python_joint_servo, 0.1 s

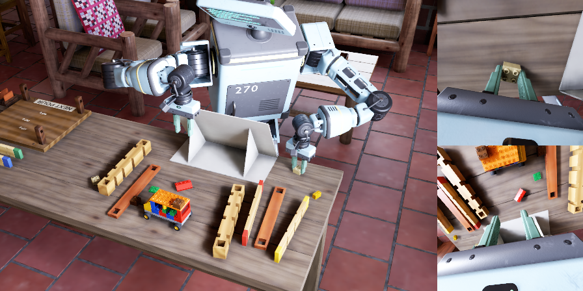R joints 134 71 -92 123 105 -102 -89, 383 -340 308, 1 -2 -100, -62 -78 1, 42. L joints 85 37 -95 125 59 -86 40, 326 120 19, 1 -1 -100, -78 -63 0, 31. Torso joints 443. Base. Camera 1785 -447 1244, -80 13 -58, 18 98 -2
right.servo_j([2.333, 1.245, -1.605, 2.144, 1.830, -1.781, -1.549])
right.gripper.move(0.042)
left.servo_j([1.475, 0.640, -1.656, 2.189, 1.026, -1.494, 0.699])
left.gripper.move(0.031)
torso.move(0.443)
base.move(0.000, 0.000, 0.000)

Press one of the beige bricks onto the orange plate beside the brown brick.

left.servo_j([1.476, 0.640, -1.655, 2.190, 1.027, -1.496, 0.703])
left.gripper.move(0.000)
